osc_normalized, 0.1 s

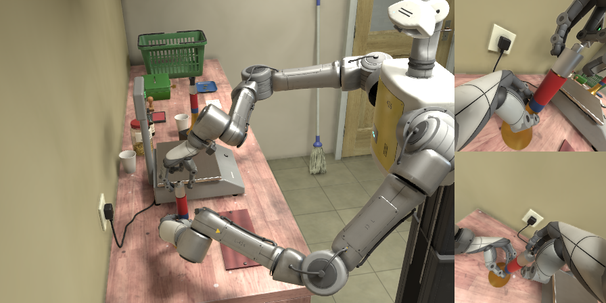R 717 28 221, -1 -4 -100, 100 4 -1, 38, tips 14 24 134, 26 79 135, 6 77 136, -11 43 68. L 724 28 89, -20 -87 -46, -97 23 0, 23, tips 14 -25 134, 25 -63 135, 7 -66 135, -10 -64 131. Base. Camera 526 1115 941, 4 -87 -49, -100 -2 -4

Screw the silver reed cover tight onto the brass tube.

[0.000, 0.000, 0.000, 0.005, 0.012, 0.287, 0.28, 0.000, 0.000, 0.000, 0.000, 0.000, 0.000, 0.000, 0.000, 0.000, 0.000, 0.000, 0.006, 0.000, 0.000, 0.000, 0.000, 0.000, 0.000, 0.83, 0.000, 0.000, 0.000, 0.000, 0.000, 0.000, 0.000, 0.000, 0.000, 0.000, 0.000, 0.000, 0.000, 0.000, 0.000]
